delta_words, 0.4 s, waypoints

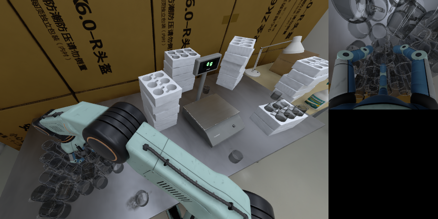R -400 602 264, 1 100 0, -92 1 -38, 53, tips 0 -35 146, 30 17 146, -30 17 146. Base. Head -22 47. Camera 1505, 0 73 68, 100 0 0

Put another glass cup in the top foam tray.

R right 10 up 70 away 3 tipaway 0 close 15t500509498i488494496m512493496
